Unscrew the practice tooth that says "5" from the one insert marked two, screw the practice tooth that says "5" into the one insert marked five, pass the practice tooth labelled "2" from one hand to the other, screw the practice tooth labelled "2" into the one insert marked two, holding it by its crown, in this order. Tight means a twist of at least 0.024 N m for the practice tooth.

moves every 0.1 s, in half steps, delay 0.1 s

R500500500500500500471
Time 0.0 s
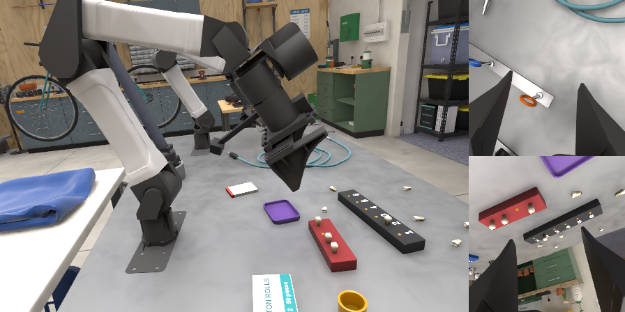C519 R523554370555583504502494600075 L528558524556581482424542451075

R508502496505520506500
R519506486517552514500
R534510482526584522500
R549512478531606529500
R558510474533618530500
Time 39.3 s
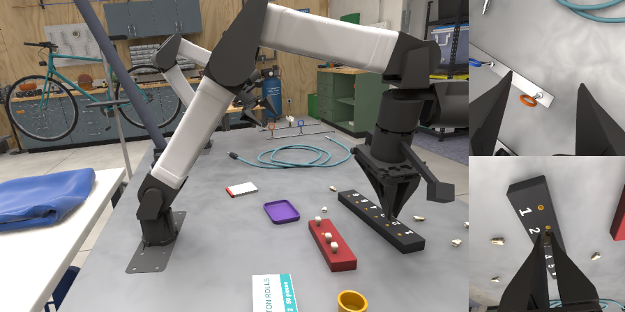C519 R563571362500597524403506476010 L528558524556581482424542451075

hold
hold
R497446508495494497500
R488424521497492498500
R488426560495484497500
R491444598494476491500
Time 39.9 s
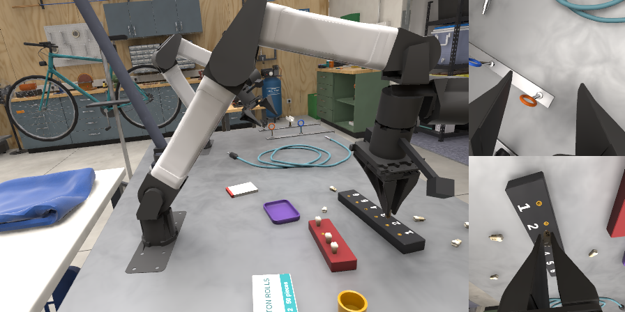C519 R563568364499597523404506474010 L528558524556581482424542451075

R483468624493470493500
R478490625493470496500
R481514591495480497500
R496526548496490492500
R503522517497498491500
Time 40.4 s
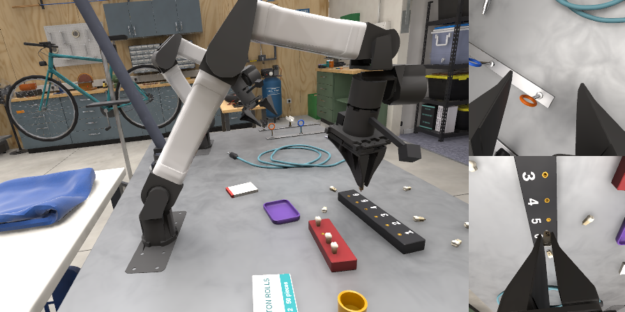C519 R559568385494597522410505457010 L528558524556581482424542451075

R504514498497502491500
R506500495497502491500
R507490493
hold
hold
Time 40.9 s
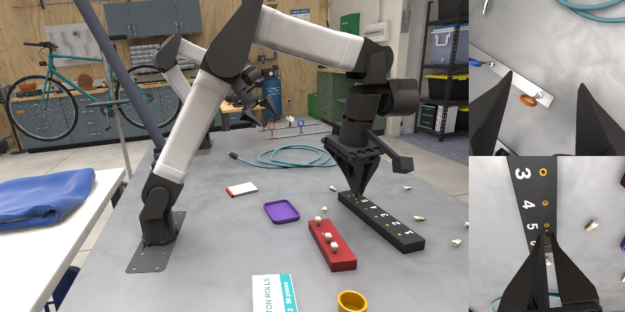C519 R558572386495597522410505457010 L528558524556581482424542451075

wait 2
R507482483
R509482477497500491500
R508480474
R508480474
R507480478497500491500
R507482483497500491500
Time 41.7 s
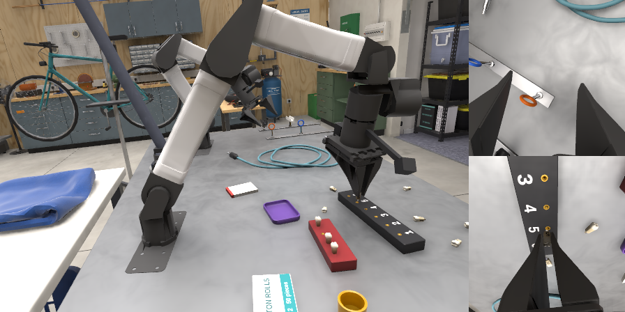C519 R559572384495597522410505457010 L528558524556581482424542451075

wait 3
R502482497503506492500
R498480503508510496500
R497480505508512496500
R499480504
hold
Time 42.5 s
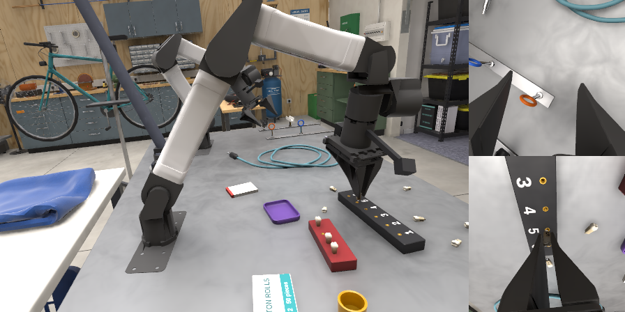C519 R558572384496597523409505459010 L528558524556581482424542451075

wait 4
R501504503506500499500
R498524503505498503500
R498530503505496506500
R498532503
R496534502
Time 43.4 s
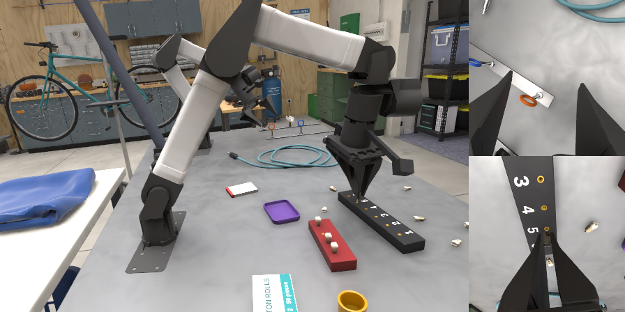C519 R558573384495597524409505460010 L528558524556581482424542451075

R494536501504498508500
R494534501
R494534501504500508500
hold
R494530501
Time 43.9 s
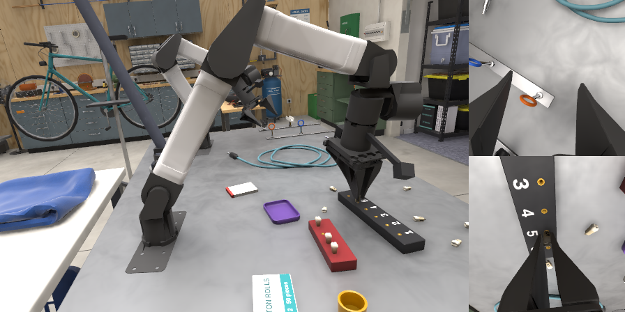C519 R558574384494597524409504459010 L528558524556581482424542451075

hold
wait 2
R502506501509548501500
R510486500512598496500
R512482493512646493500
R512482486510674492500
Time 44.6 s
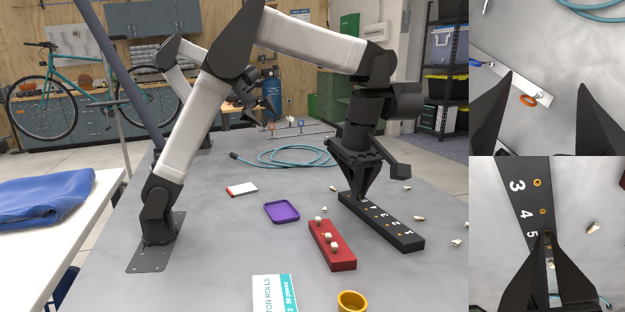C519 R558574384498597525403504476010 L528558524556581482424542451075

R512484486512690493500
R511484488514696493500
R511486488514698493500
R508486491513698492500
R507486497513698492500
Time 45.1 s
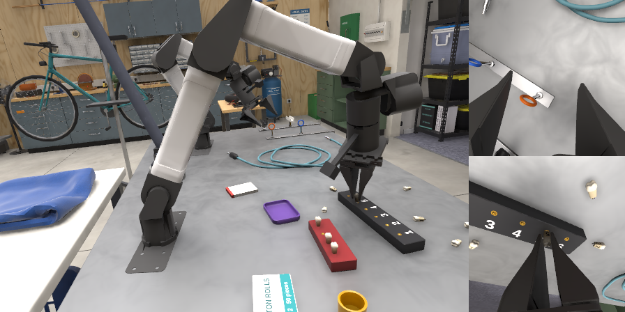C519 R557573383521596519427502569010 L528558524556581482424542451075

R503490502513696492500
R501500503508696496500
R497510501503696502500
R497512498502698504500
R494512498501698503500
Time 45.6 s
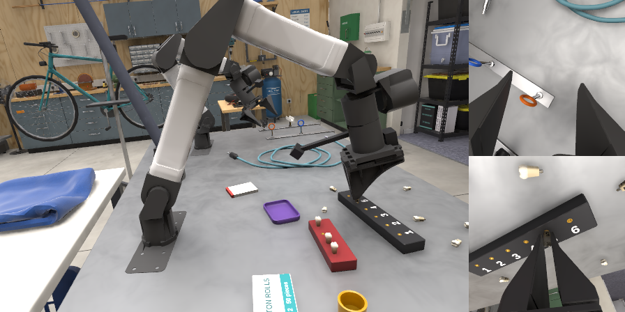C519 R556574384528596497524496597010 L528558524556581482424542451075

R493512496499698504500
R492510497499696504500
R492510502502694508500
R492512509505686511500
R495510511506646509500
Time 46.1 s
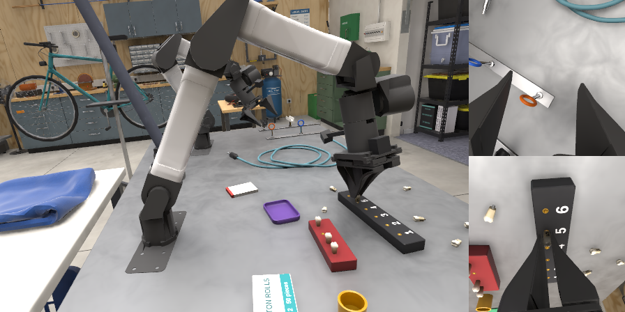C519 R556574385511597479596494527010 L528558524556581482424542451075

R499510512504598508514
R499510512
hold
hold
R503504509503502502500
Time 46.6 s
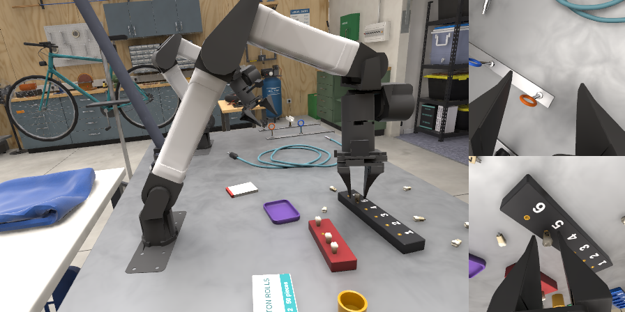C519 R556575386499598478597496478024 L528558524556581482424542451075

R507492497497460498500
R511482483492414494500
R513480485490372493500
R515478488492346490500
R512478489491332489500
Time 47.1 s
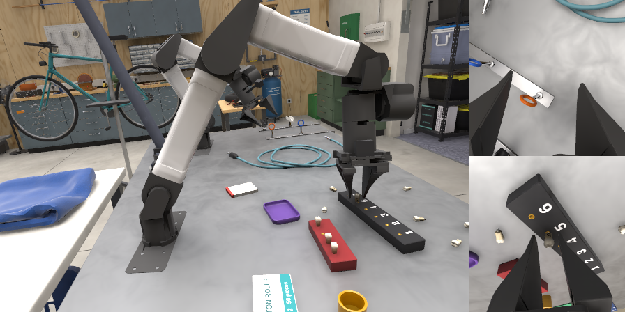C519 R556574385503598478600497499024 L528558524556581482424542451075

R513478487489326488500
R515478488490324486500
R517480490490322486500
R517482492490320486500
R515484496490320486500
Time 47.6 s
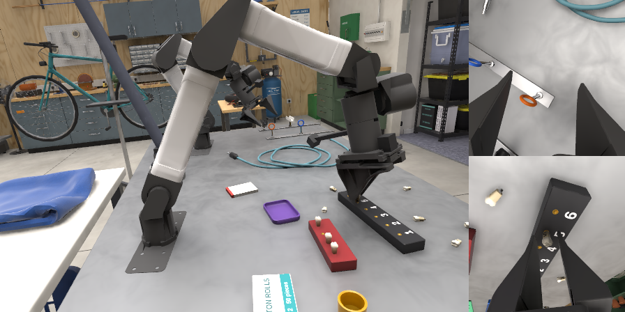C519 R556574384524596487554498584024 L528558524556581482424542451075

R507486497493320488500
R496488499495320494500
R500496500496322495500
R508502503498322496500
R505504506499322497500
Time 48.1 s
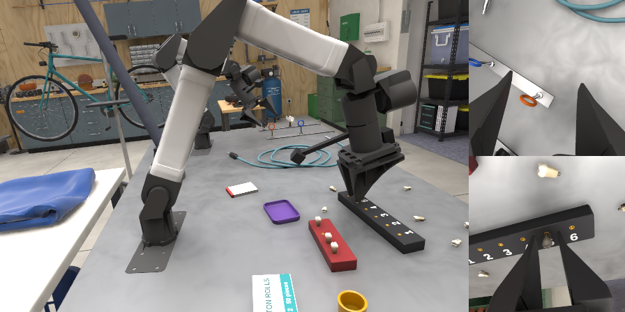C519 R557574383527596509460502592024 L528558524556581482424542451075

R504504508499322497500
R505506511502324497500
R498510511501324498500
R493510510500326500500
R493508507500334500500
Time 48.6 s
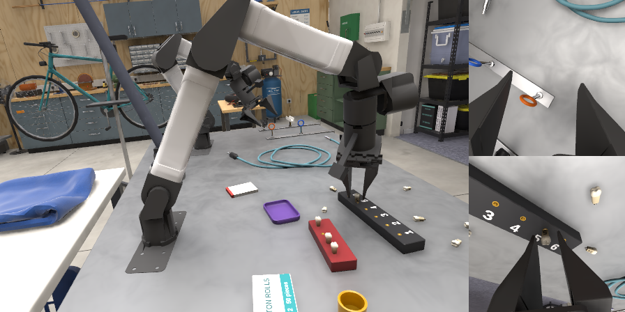C519 R558574384513596525404506529024 L528558524556581482424542451075

R498508499497370501500
R504506491493412503500
R505508486493448503500
hold
hold
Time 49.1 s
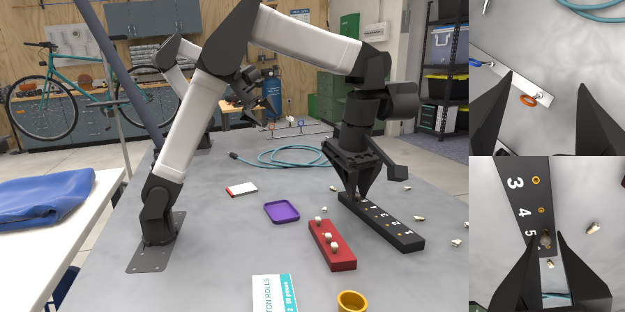C519 R558574385496597525409507459024 L528558524556581482424542451075

hold
hold
R503506485496498502485
hold
hold
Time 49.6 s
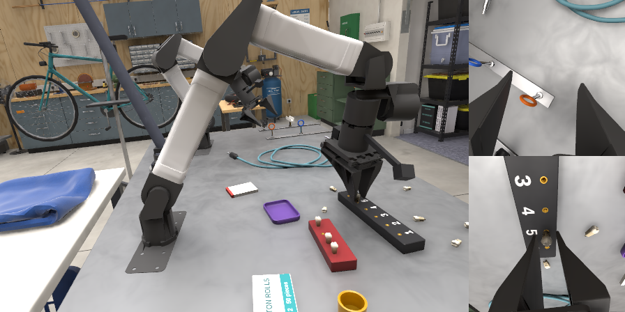C519 R558574385495597524411507455011 L528558524556581482424542451075

R502506487495500504497
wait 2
R505500489500526500500
R511488498509570497500
R514482497513616495500
R512480489512650493500
R513482485510668492500
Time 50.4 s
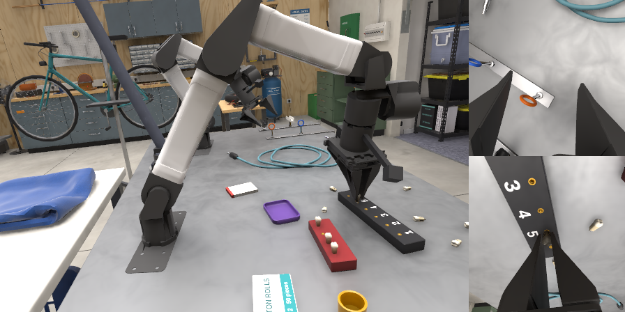C519 R558574384504596526401507487011 L528558524556581482424542451075

R511482483512676493500
R511484488512678493500
R508484496512678493500
R506484499512678493500
R504484501512678493500
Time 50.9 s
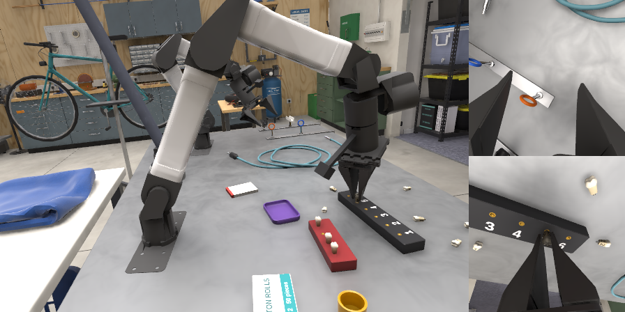C519 R558574384522596519424505565011 L528558524556581482424542451075

R502492497508678496500
R496502495504678501500
R493508496502678504500
R492508494501678503500
R491508496501678503500
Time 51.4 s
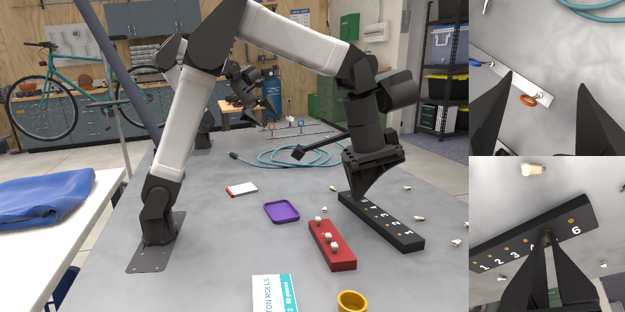C519 R556574384528596496519499598011 L528558524556581482424542451075

R489506495499680504500
R489506495498678506500
R489506495498678506500
R488506499500676507500
R489506509503676509500
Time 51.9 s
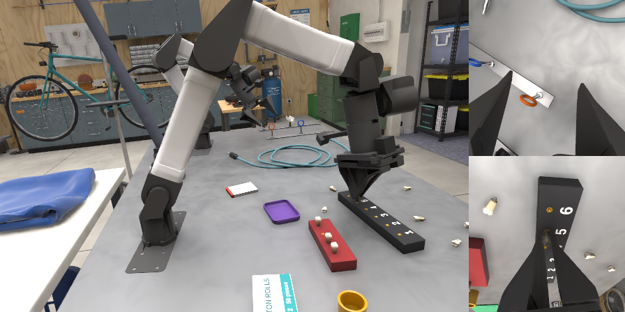C519 R556574384514597480587497549011 L528558524556581482424542451075

R491506513505652511500
R497506512506610509500
R499506512505570506514
R500506510504540505500
R500506510
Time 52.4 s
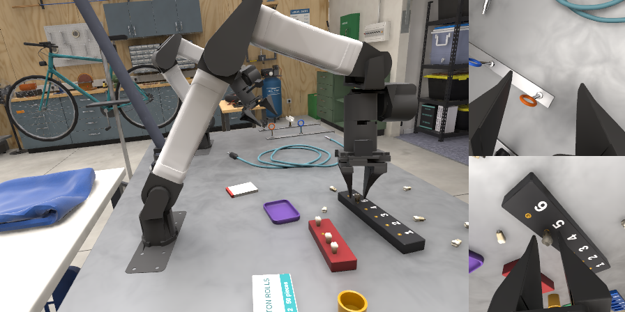C519 R555574385497598479598499479025 L528558524556581482424542451075

hold
R504500505500482500500
R509488497493434493500
R515482496491388489500
R517482500493354486500
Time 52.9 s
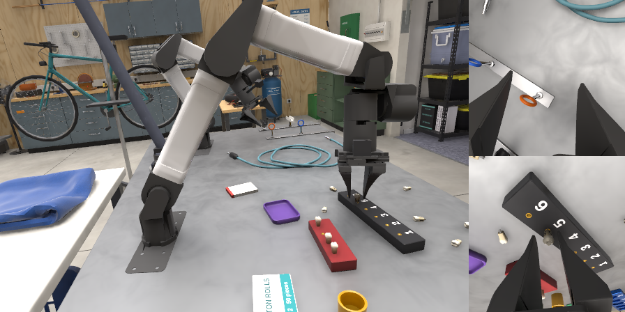C519 R556574385499598479600499492025 L528558524556581482424542451075

R514478500491334484500
R517476500490324483500
R519476496490322483500
R520478492490322483500
R518482491491322484500
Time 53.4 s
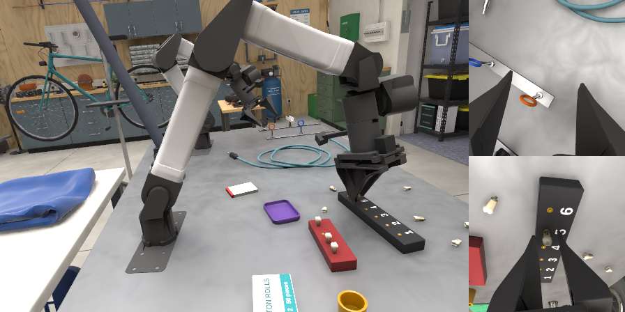C519 R556574384521597484568497573025 L528558524556581482424542451075

R514482493490322486500
R509484497492320487500
R499486497494320491500
R498492499495322494500
R504502501496322495500
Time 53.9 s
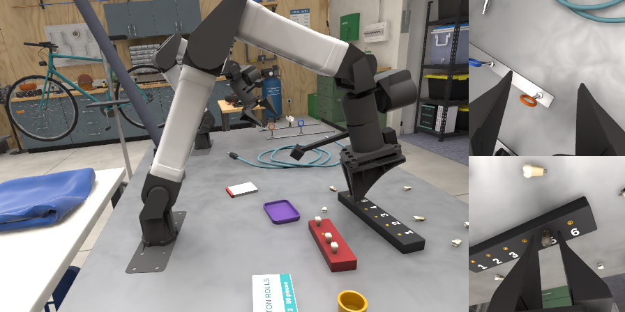C519 R556574384528596503488500599025 L528558524556581482424542451075

R509506504499322494500
R505506506499322497500
R503506507499324497500
R500506510499324497500
R495508511501326498500
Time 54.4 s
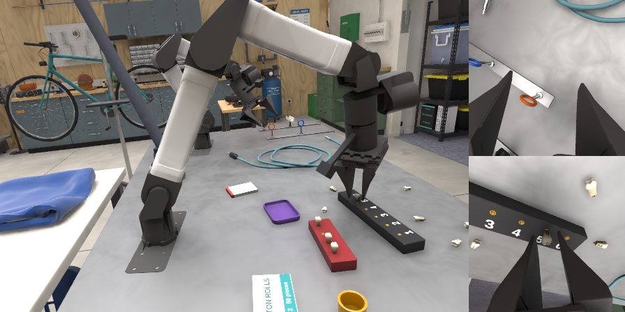C519 R558574384516596524408506538025 L528558524556581482424542451075

R492508512500328500500
R496506507500350500500
R500506493494390501500
R502506487493430503500
hold
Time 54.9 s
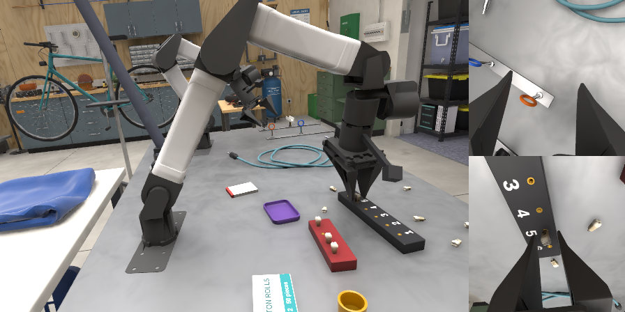C519 R558574385498597526406507466025 L528558524556581482424542451075

R506506485493480503500
hold
hold
hold
R502508487496498502485
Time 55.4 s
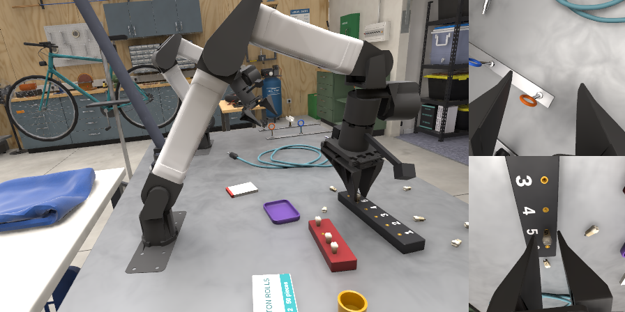C519 R558574384495597524411507455025 L528558524556581482424542451075

hold
hold
R502508487495500504497
hold
hold
R502506489496508502500
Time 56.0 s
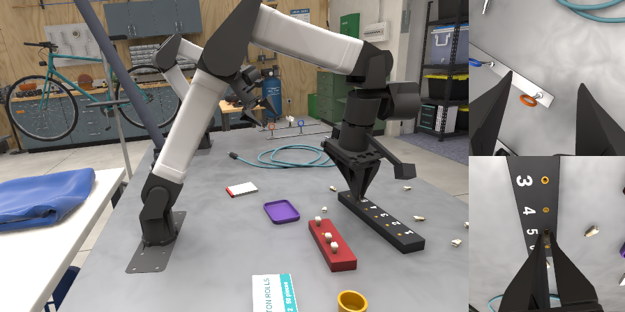C519 R558574384495597524411507455009 L528558524556581482424542451075

R506494495506548499500
R511482498512594496500
R513480492512634493500
R512480486510660492500
R511480491510670492500
R508480498512674493500
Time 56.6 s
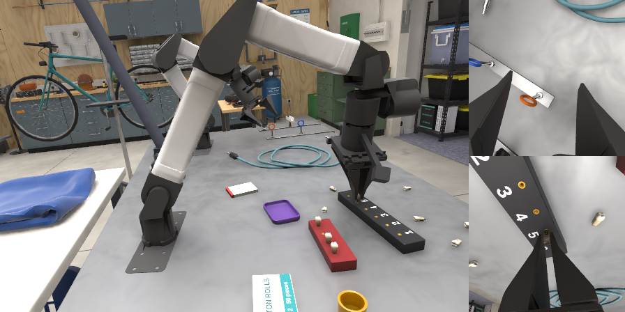C519 R558573384508596526400507504009 L528558524556581482424542451075

R507482500512676493500
R504482501512678493500
R504482498510678492500
R501486498509678494500
R497494498506678499500
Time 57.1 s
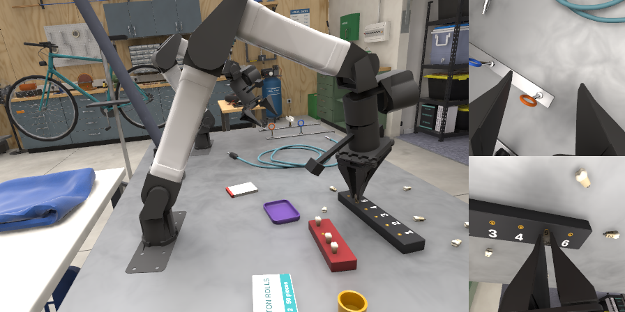C519 R557573384526596513445503584009 L528558524556581482424542451075

R494504498503678502500
R491508499502680504500
R491508499501680503500
R489506498501680503500
R488506499499678504500
